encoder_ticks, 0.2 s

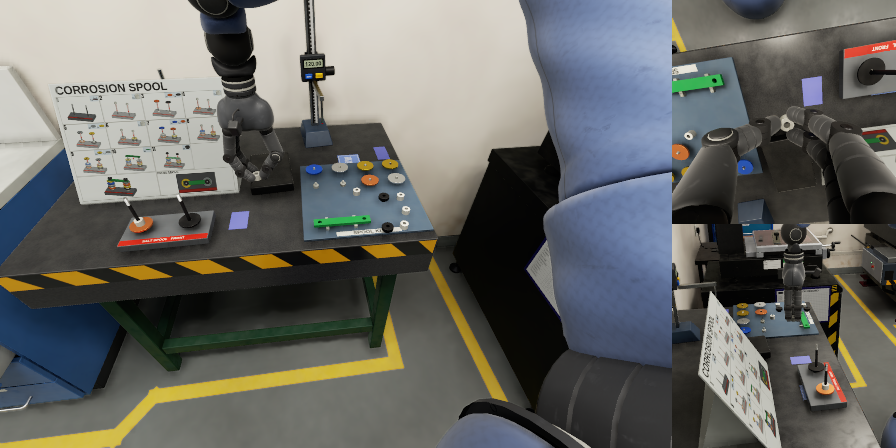R joints 124 25 -117 105 -71 26 103, 747 -90 137, 0 0 -100, 46 89 0, 6, tips 0 -15 176, 15 13 178, -15 15 178. Torso joints 511. Base. Camera 133 -35 531, 67 -27 -69, -38 -93 0
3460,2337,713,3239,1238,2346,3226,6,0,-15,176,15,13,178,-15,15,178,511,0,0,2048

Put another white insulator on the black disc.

3464,2285,732,3205,1237,2371,3210,0,0,-7,173,15,6,176,-15,7,175,510,0,0,2048
